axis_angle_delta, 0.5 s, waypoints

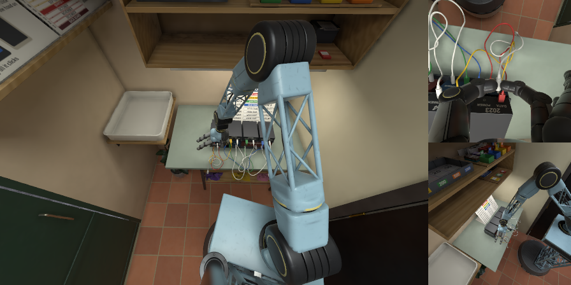R 535 356 140, -3 9 -100, -34 94 9, 3, tips 0 -16 159, 30 125 156, 0 11 161, -30 126 155. Base. Camera 8 223 999, 53 16 -83, 28 -96 0

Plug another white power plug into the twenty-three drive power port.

position: 3.6 -1.8 -3.3; rotation: -0.06 0.00 -1.00 6.8; gripper: 0.0; thumb: 0.0 1.9 -1.3; index: 0.0 0.1 -0.1; middle: 0.0 -2.8 -2.1; ring: 0.0 0.0 0.0
